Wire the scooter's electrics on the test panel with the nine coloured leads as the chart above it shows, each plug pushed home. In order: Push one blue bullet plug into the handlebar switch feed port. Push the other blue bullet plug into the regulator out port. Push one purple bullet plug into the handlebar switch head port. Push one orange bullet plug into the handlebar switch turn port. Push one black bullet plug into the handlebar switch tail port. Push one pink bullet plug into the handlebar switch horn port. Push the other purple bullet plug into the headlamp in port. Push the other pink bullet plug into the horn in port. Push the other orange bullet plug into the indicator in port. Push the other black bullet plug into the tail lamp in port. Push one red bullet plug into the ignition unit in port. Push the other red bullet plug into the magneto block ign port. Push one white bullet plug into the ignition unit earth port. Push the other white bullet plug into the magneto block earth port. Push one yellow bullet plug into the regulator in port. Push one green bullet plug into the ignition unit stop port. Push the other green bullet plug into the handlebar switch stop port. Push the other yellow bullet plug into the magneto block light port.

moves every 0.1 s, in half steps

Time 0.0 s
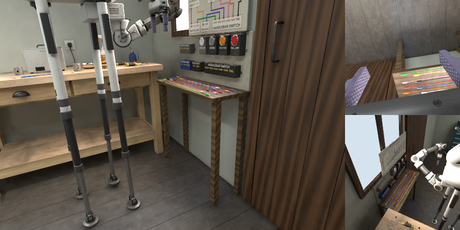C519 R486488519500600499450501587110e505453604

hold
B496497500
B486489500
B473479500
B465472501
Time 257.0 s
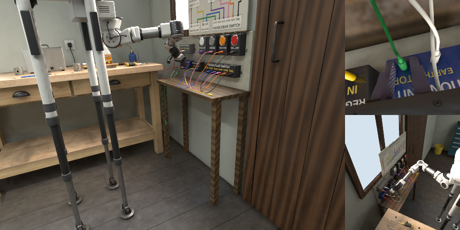C519 R527552681556578529454500589023e506484577

hold
hold
R498480497502500499500
R495458494502498499516
R496436485502488499500e497460467
R500422480500478500500e496452448
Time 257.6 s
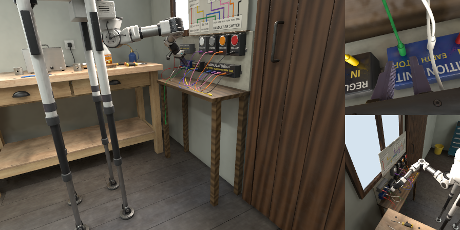C519 R527543679555577533449500586023e506480573

R497412470500468500500e490442427
R487408463498462501500
R470424455498460501500
R455444454498460501500
R446470456498460501500e481484419
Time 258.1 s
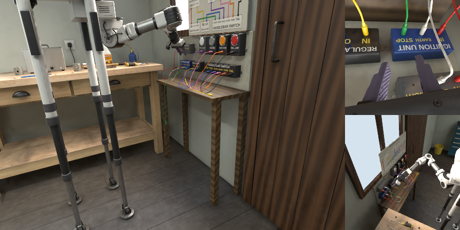C519 R520524669541578547424501565039e503469553

R443484458498460501500
R444494462498460501500
R447500467497460502500
R450504470497460502500e485512451
R449506473498460501500e486514455
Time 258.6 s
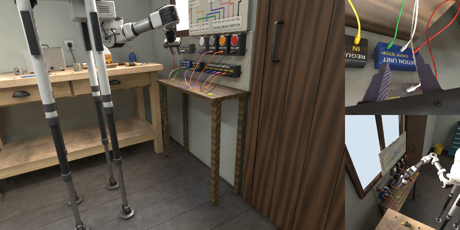C519 R506524660521579557406500534039e498470537

R447508473498462501500e488518461
R447510473498462501500e489522463
R445514474498460501500
R443516475497460500500
R439520476497460500500
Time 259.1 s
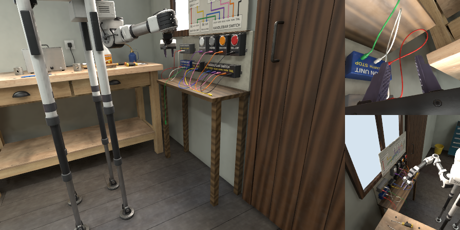C519 R492527653501581559400500500039e496476528

R435524477497460500500e497530482
R433530478497464500500e497526487
R436530478497468500500e498522491
R449526483497476500500
R466520488497482500500
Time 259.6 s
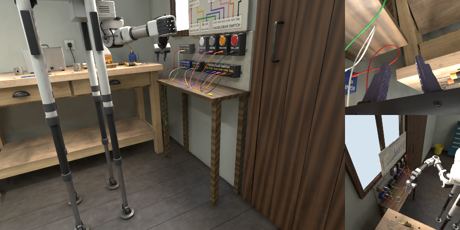C519 R477533648485582556404501473039e495482525

R481512495
hold
hold
hold
R497504500497492500500
R496512498493486498500
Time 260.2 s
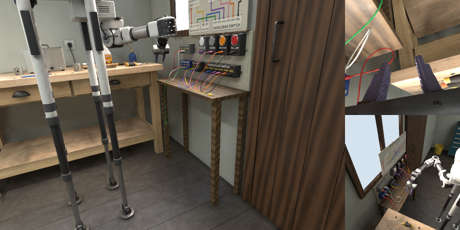C519 R475535647482583553406500467039e495483525

R494520499489478496500
R493524498485472494500
R490528497484466492500
R491530494486464491500e517492545
R491530494486464491500
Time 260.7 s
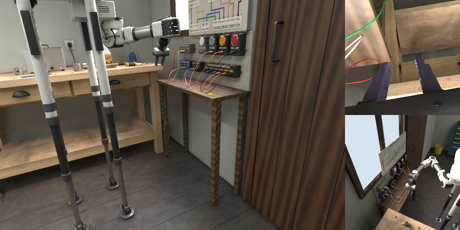C519 R473541646475590537418500443039e500484534

R491530494486464488500
R489530496486464488500
R489530496487464487500
R489530496487466487500
R491530494488466484500e511486547
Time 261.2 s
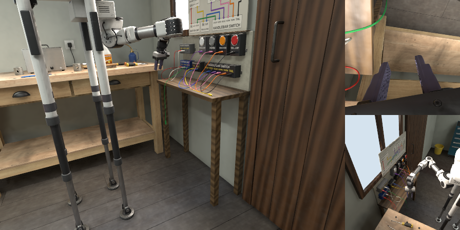C519 R470549645476595518440500420039e503483545

R491530494489464483500e510484546
R491530494491464484500e507484542
R491530494492464483500
R491530494492464483500
R492530493494464482500
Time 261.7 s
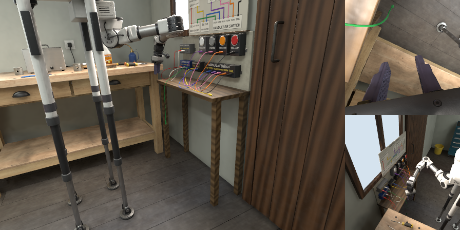C519 R468557644487599505468500405039e505479556

R494532495495466481500
R494534495496466478500
R495536496496468478500
R496540495497470477500
R499544496498470474500e501492544
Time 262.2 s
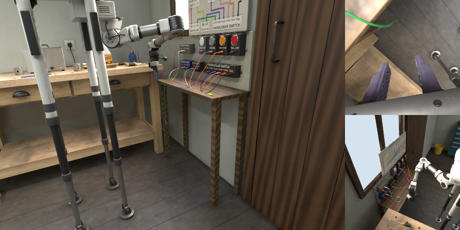C519 R467566642506600500497500400039e506479566

R500548497500472470500e498494554
R502550499501474469500
R502554499504474469500
R503554500504476469500
R503554500506476468500
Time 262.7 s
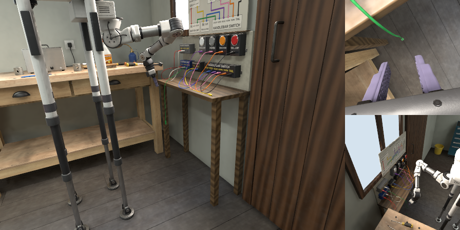C519 R468579642532595506520500402039e506481580

R503554500509476468500
R504556499510476470500
R504558499510478470500
R503564500510478470500
R502570499509480473490
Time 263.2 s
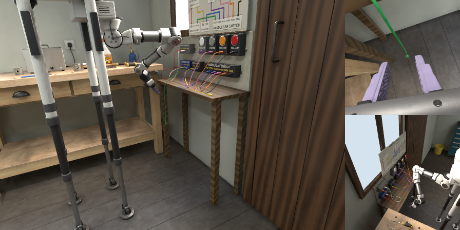C519 R469595642552582523540500408039e504493593

R500572497510486477500
R498570497509490483500
R496568498507494487500e485580507
R498568497504496489500e484586489
R498570497504498492500e485594467
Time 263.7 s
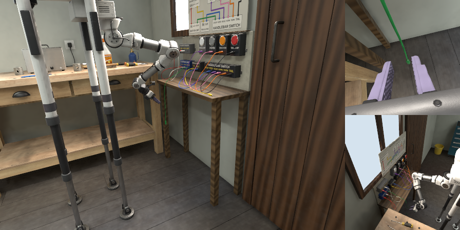C519 R469613642561573532546500411029e500513597

R496570498502500493500e483602445
R495568496504500495500e476610423
R495568496505500494500e467612410
R496568495504500492500e452612398
R496564498502500493500e438610389
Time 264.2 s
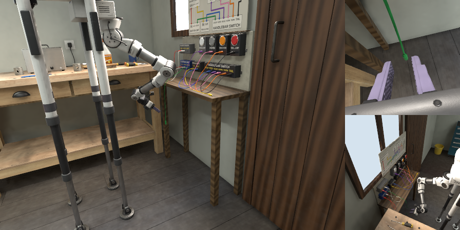C519 R467630641565568533546500411029e492540578

R497540500e451572419
R500516500e478528464
Re498502491
hold
hold
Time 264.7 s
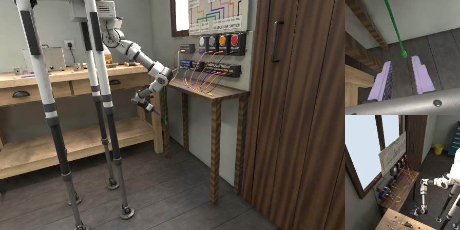C519 R467634641566567534546500411029e486549568

R500498500
Re504506499
R500498500e508512497
Re511518494
Re511520494
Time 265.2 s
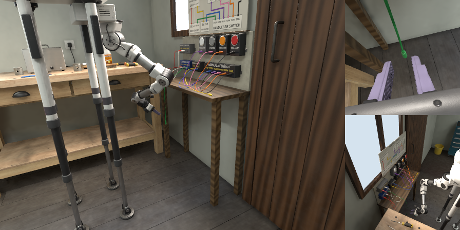C519 R467634641565568534546500411029e487551567

Re511524494
Re514524495
Re514526495
Re511526494
R500500500e509524496
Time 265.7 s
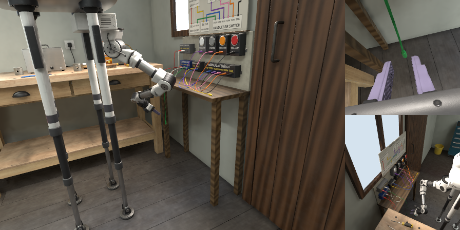C519 R467634641565568534546500411029e490558566

R500500500502500499500e508522497
Re506518498
hold
Re502506499
R500502500
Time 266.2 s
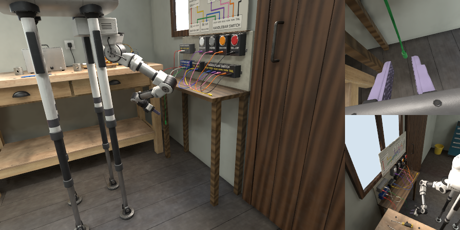C519 R467634641566567534546500411029e492561565

hold
hold
R497528500500500497500
R496554498502500496500
R496560498504500495500
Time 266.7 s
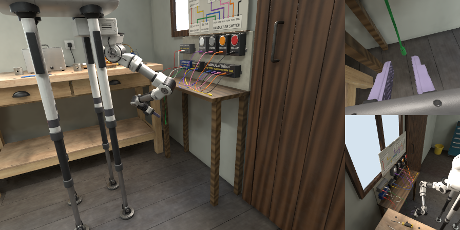C519 R467641641567566535546500411029e490564566

R496546498502500496500
R497526500
hold
hold
hold
R511508504502500499500
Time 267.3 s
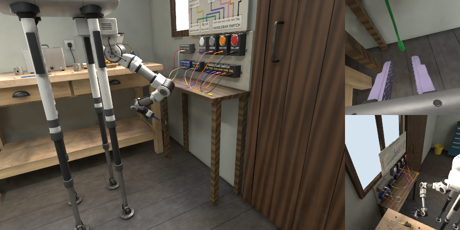C519 R466645641568564535546500411029e488567568

R520518510500500497500
R525522513500500497500
R524522515500500497500
R524520515500500497500
R521520514500500497500
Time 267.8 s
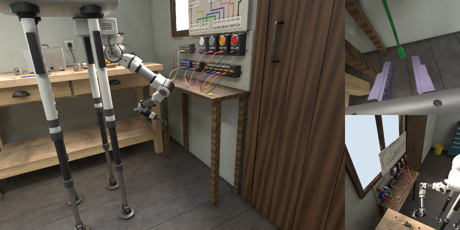C519 R473651644570562535546499411029e487567569

R513512507
hold
hold
hold
R508508504502500499500
R515512506503500498500
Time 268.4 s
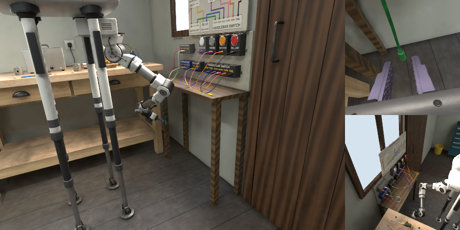C519 R474652645570562536546499411029e487568570

R519516508504500495500
R517516509504500495500
R517514509505500496500
R515512506505500496500
R508508504
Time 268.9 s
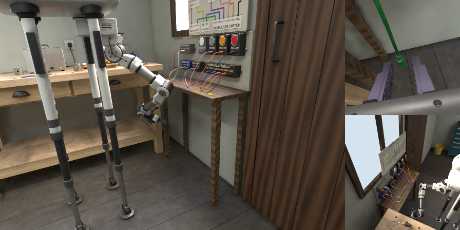C519 R479656647572558538546501411029e486569571

hold
hold
hold
R503502500496500505500
R504504502493500510500
R505504504490500513500
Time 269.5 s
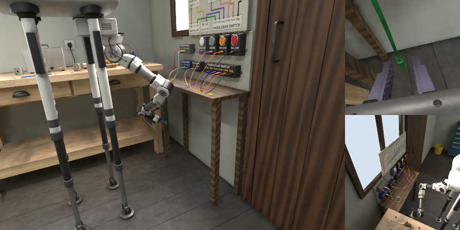C519 R479657648571560537546501411029e487568571

R504504505488500514500
R504504505490500513500
R504504502492500509500
R503502500495500506500
hold
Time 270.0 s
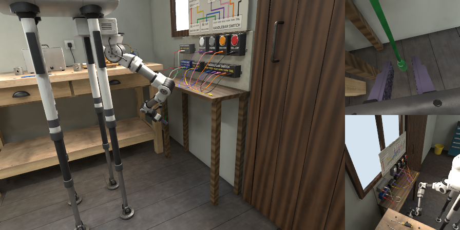C519 R480657648565569531546498411029e489566571

R500500500
R498500501500498500470
hold
R500500500
hold
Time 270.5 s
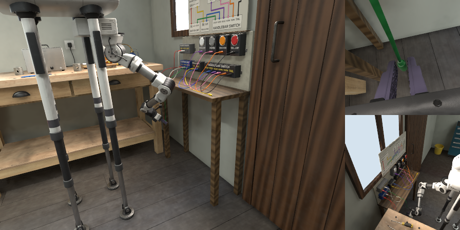C519 R480657648564570532546498411011e489565571

hold
hold
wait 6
R488486494
R475472487
R469460483e503498485
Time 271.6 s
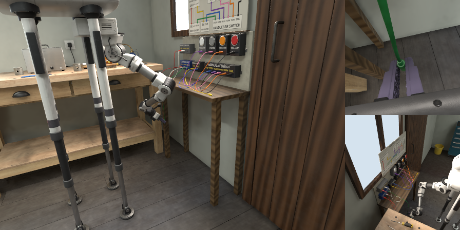C519 R477654647564570532547498412010e489565570

R472452486
R480436490498502501500
R487418493500502503500
R491406494499500506500
R494400495499500506500
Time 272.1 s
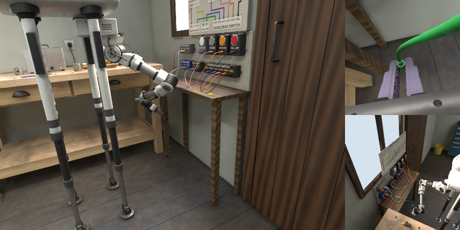C519 R472634644562572531546499411010e493559566

R494396495499500506500
R494396495499500506500
R492396496499500506500e513466485
R492398496498502507500e511474484
R494398495496506511500e506480491
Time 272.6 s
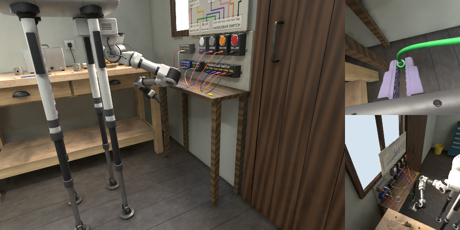C519 R470608643558576530546500411010e498549561

R495400496492510516500e504490495
R495408496491516522500e502492506
R493416498489522526500e513478523
R493428500489524531500e519458531
R493438500489524531500e523444527
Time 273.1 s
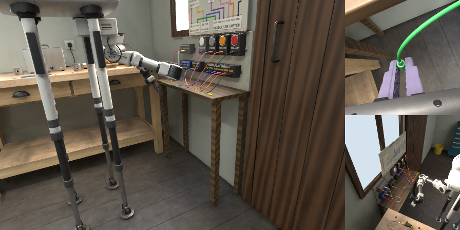C519 R469586642543589514530501405010e501544564

R496444501491524532500e520438520
R496446501491524532500e522434509
R496446501494524532500e519428498
R496446501495524534500e514426492
R496446501497524532500e511428484
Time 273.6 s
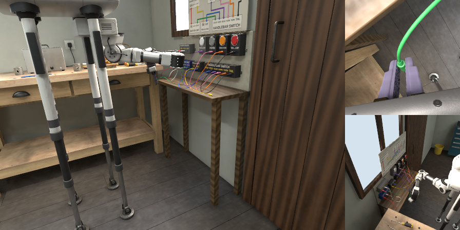C519 R468572642519598502509500400010e506526566

R498450501499526531500e507428480
R500452503499528528500e504456479
R502456503501530527500e500488477
R502460503502532526500
R505464504503534523500
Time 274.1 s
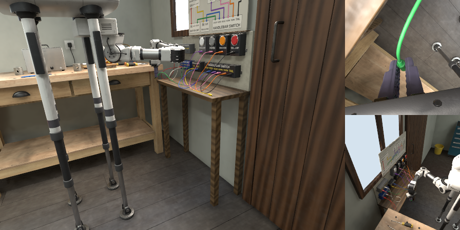C519 R468561643495600501483500402010e506518561

R506466505505534519500
R508468507505534519500
R508470507506536518500
R509470506508536517500
R509470506509536516500
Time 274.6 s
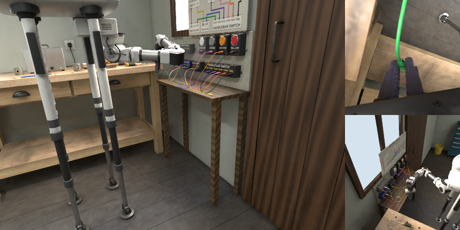C519 R470553644481598510453501412010e505520555

R509470506509536516500e494506469
R509470506509534516500e494504469
R511470504511534514500e493506470
R509470506511536514500e493512470
R509470506513536513500e491512464
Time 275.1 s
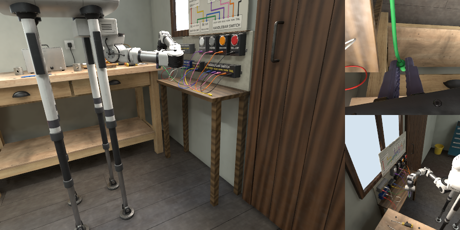C519 R472545646475593526428500431010e504522548

R509470506514536512500
R511470504516536511500
R511472504516536511500
R510472503516534511500
R508472504514532509500
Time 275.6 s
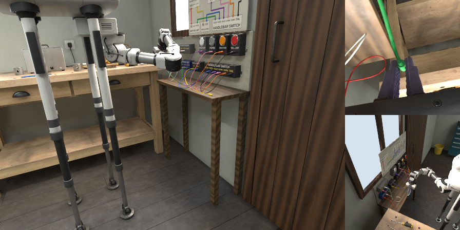C519 R474538647478586546410500457010e501526539

R507474502512528506500
R507482502510522503500e493498478
R504488502507514502500
R503494500504508502500
R500498500
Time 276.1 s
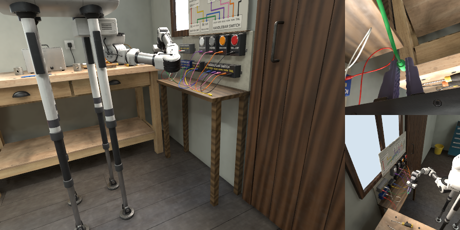C519 R475534647483582555404500471010e499526535

hold
hold
R517492492500506500500
R535480483503516500500
R558468471503526500500
R572462465504532499500
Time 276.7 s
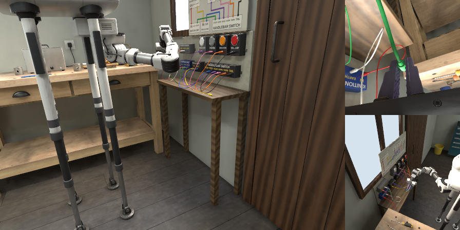C519 R484530643490581558401500483010e497526531

R585460463504534499500e480480455
R589460462506536501500e480480457
R591464461503538500500e483480465
R592468460503540500500e483478468
R597472462502540499500
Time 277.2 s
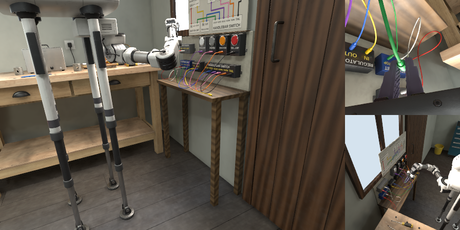C519 R507521634510579561401500516010e493521521

R598476460502538499500
R601480461502538499500
R601486461502538499500e492484486
R598494463502540499500e493486488
R593504464503540498500e491494484
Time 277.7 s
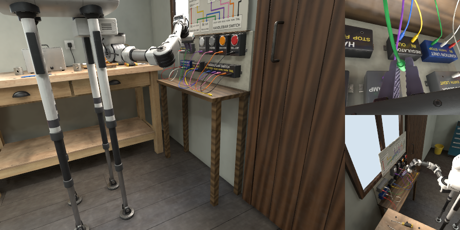C519 R532517624530578555412500548010e490517517

R583520470505538496500e492504489
R569538478506538495500e490520487
R553558487508538494500e490530490
R542574496507538492500
R531588504505536494500
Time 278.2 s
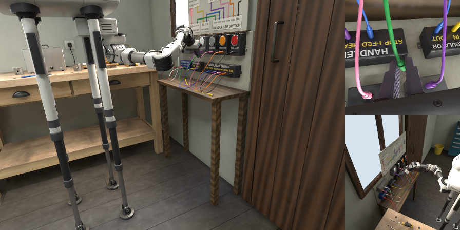C519 R547530620551573546433500574010e488522515

R520598510505536494500
R513598513504532495500
R508588514504528495500e499548518
R504568512502520496500e499534516
R500548507500514497500
